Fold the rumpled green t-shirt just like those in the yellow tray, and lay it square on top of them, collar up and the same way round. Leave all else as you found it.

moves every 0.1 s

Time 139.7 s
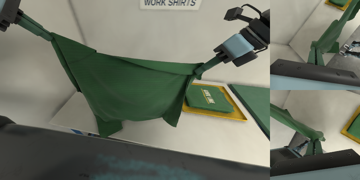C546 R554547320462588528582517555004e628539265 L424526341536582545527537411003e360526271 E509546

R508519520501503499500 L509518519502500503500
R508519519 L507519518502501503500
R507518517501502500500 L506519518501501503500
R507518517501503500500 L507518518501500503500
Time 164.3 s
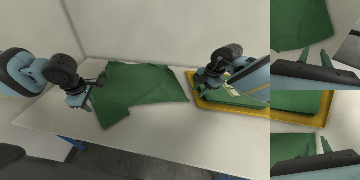C546 R582592336501600505519504402038e615555264 L447592310502600507495507400038e371535282 E509546

R494515513498508500500 L526516481496502501500
R495514513498507500500 L523514483496502501500
R495512511498506501500 L521512484496502500500e518500515
R495510509498505501500 L518510487497501500500e516501513
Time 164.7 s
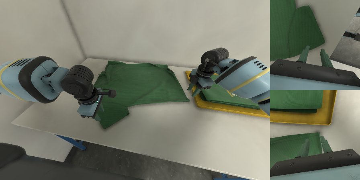C546 R580598341500600501508501400038e609557269 L457598303500600502492502400038e380537290 E509546

R497508507499505500500 L513508490498501501500e512501510
R498505504 L507505494e508502506
hold
hold
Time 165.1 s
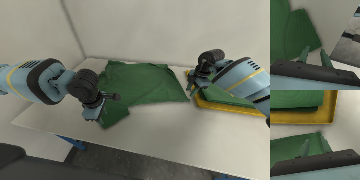C546 R579599342500600500505500400038e606558271 L459600300500600500491500400038e383537293 E509546

L500498501500500499500
hold
L500500500
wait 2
R500500501
hold
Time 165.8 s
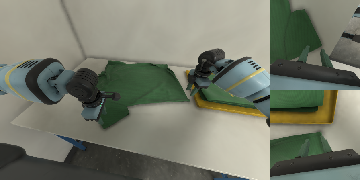C546 R579599343500600500505500400038e606557271 L459599301500600500491500400038e383537293 E509546

hold
hold
R499508501 L501508500
R499516501 L502517499
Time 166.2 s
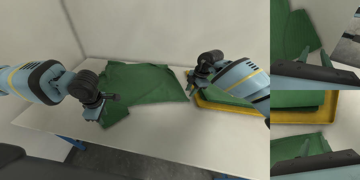C546 R579602343500600500505500400038e606558271 L460602300500600500491500400038e383538293 E509546

R498523501 L502523499
R497525502 L502524499
R497523502 L502522499
R498518502 L501518499
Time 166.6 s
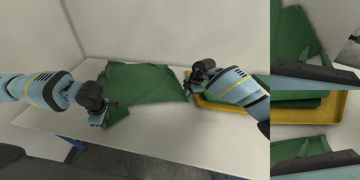C546 R578612344500600500505500400038e605562271 L460612300500600500491500400038e385543294 E509546

R499510501 L500510499
L500504500
hold
hold
R500506500499500501497 L500503500500500500497
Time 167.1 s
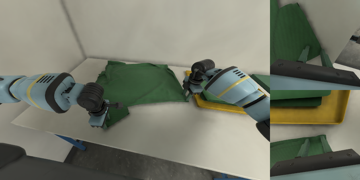C546 R578612344500600501505501400038e604563272 L461613300500600500491500400038e385545294 E509546

hold
R500506500499500500497 L500503501500500500497
hold
R500506499499500500497 L500503501500500500497
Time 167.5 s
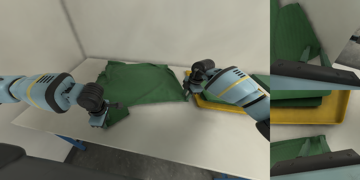C546 R578612344500600500505500400034e604563272 L461613300500600500491500400033e385545294 E509546

hold
R500506499499499500497 L500503500500500501497
hold
R500506499499500500497 L500503501500500500497
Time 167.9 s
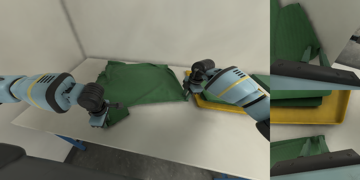C546 R578612344500600500505500400028e604563272 L461613300500600500491500400027e385545295 E509546

hold
R500506499499500500497 L500503501500500500497
hold
R500506499499500500497 L500503500500500500497
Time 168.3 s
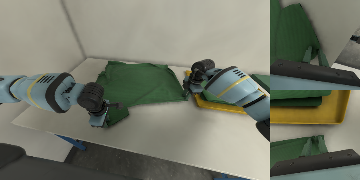C546 R578612344500600500505500400024e604563272 L461613300500600500491500400022e385545295 E509546

hold
R500506499499500500497 L500503500500500500497
hold
R500506499499500500497 L500503501500500500497
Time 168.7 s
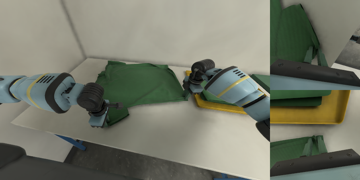C546 R578612344500600500505500400019e604563272 L461613300500600500491500400017e385545294 E509546

hold
R500506500499500500497 L500503500499500500497
hold
R500506499499500500497 L500503500500500500497
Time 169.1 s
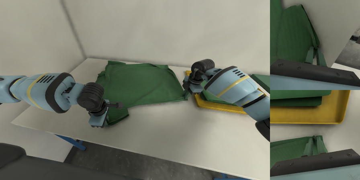C546 R578612344500600500505500400014e604563272 L461613300500600500491500400012e385545294 E509546

hold
R500506499500500500497 L500503500500500501497
hold
R501506499499499500497
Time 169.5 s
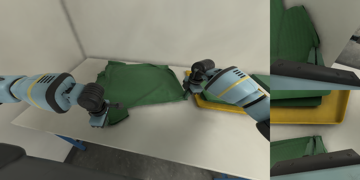C546 R578612344500600501505501400008e604563272 L461613300500600501491501400003e385545295 E509546

hold
R500507500
hold
hold
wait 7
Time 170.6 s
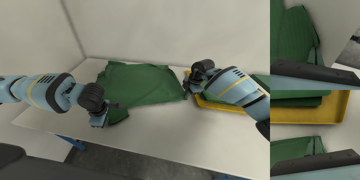C546 R578612344500600500506500400003e604563272 L461613300500600501491501400003e385545295 E509546

R501503498499501501497 L499499500499500499497
R501499496 L499494499
R501494494 L499490499499500498500
R501490492500500500505 L499488498499500498505e494490496
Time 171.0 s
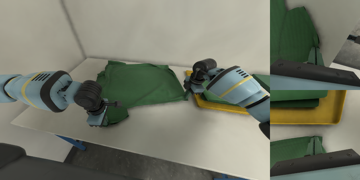C546 R578610342500600500505500400002e605562270 L460610299502600499491499400002e384544293 E509546

R501488492500501500500 L498487497499500498500e496490496
R500489491 L498486497499500498500
R500491489500501500500 L498487497498500498500
R500492488500501500500 L498487497498500498500
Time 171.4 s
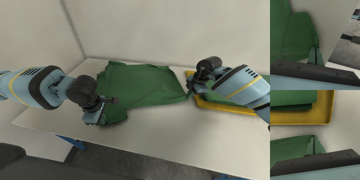C546 R578606338500600500503500400003e609561268 L459604298505600497491498400002e381541291 E509546

R500494486499502500500 L497487496499501498500
R500494485 L497487496499501497500
R499495482500501500500 L496487496498501497500
R499495480500502500500 L496488495498501498500
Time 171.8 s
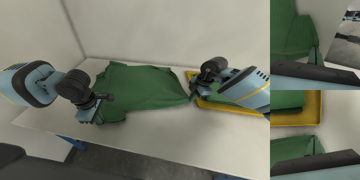C546 R578603330500600500501500400003e614561264 L458598296509599495490496401002e377539288 E509546

R499495479 L496488495499501497500
R499496479499502500500 L496488495499502497500
R498497477499502500500 L495488495498502497500
R498497475499502500500 L495488495498501497500
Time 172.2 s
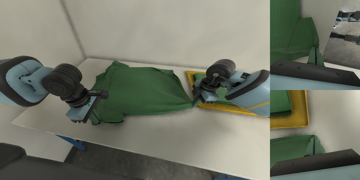C546 R577601320500600500498500400003e619562258 L456593294514599493487494401002e373538284 E509546

R498496475500502500500 L494489494498501497500
R498496475500502500500 L494488494498501497500
R497497474499502500500e512494486 L495487495498501497500
R497497474499502500500e513489486 L495487496498502497500
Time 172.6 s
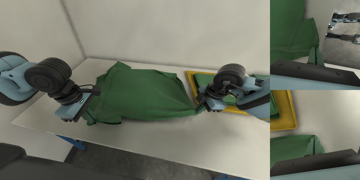C546 R576600309501600500495500400003e624561252 L453587292518598490485492401002e369537280 E509546

R497496476500502501500e511491486 L495487496499502497500
R497495476500502501500 L495487496499501497500
R496495477499502500500 L496486496499501497500
R496496478499502500500 L496486496499501497500
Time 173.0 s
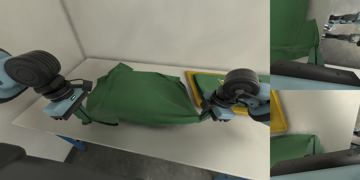C546 R574598299500600500492500400003e628558246 L451581290523597488483492402002e366536276 E509546

R496496478500502500500 L496486497499500497500
R496496478500502500500 L496485497499500497500
R495495479 L496486497499501497500
R495496480499501500500 L496486497499501497500
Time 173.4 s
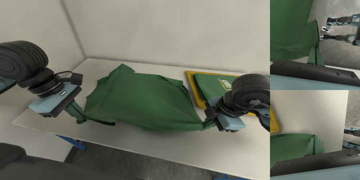C546 R572596289500600500490500401003e631557242 L449575289527595487482492402002e363535272 E509546

R495496481499502500500 L496487498499501497500
R495496482500502500500 L497487498
R495496482 L497487498500500498500
R496497483500501500500 L497488498500500498500
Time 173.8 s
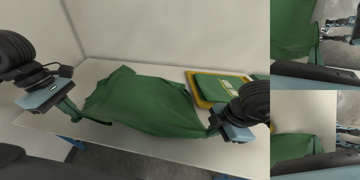C546 R570594281500600500487500401003e632557239 L448569288530594486481492402002e361534269 E509546

R496497485500502500500 L497489498499501498500
R495497486 L497490498499501498500
R495497487499501500500 L498491499
R496497488 L498491499500500498500
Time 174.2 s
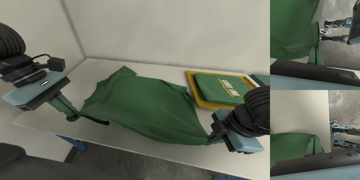C546 R568593275500600500485500401003e633556237 L447565287533593485480491402002e361534267 E509546

R497498490500501500500 L498492499
R498498492 L498494499500501499500
R499499495
L500499500
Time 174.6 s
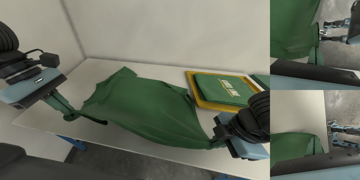C546 R567593272500600500485500401003e633556236 L446563287534593485479492403002e360534266 E509546

hold
hold
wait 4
B493500505
B479500513
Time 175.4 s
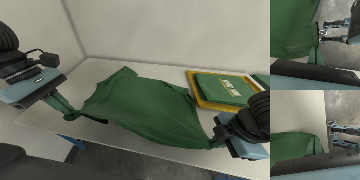C546 R567593272500600499485499401003e634555235 L446563287534593484479491403002e360533267 E509546

B467499520
B463499521
B472500516
B488500507
